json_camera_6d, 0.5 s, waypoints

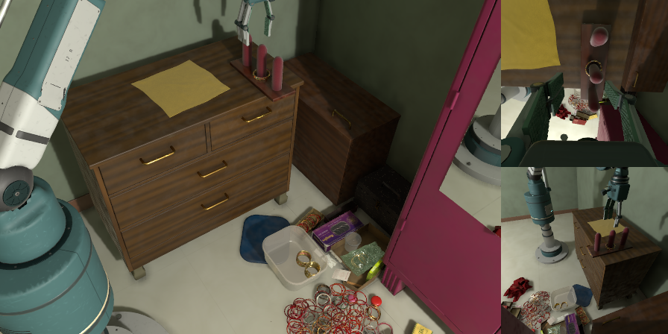R 19 -496 1641, -2 72 70, 83 -37 41, 95. Camera 1807, 1 -70 -71
{"arm": {"position": [0.019, -0.496, 1.641], "rotation": [-0.556, -0.589, 0.587, 0.831, -0.373, 0.413], "gripper": 0.095}}

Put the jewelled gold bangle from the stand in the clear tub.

{"arm": {"position": [0.037, -0.508, 1.656], "rotation": [-0.554, -0.595, 0.583, 0.833, -0.388, 0.395], "gripper": 0.095}}
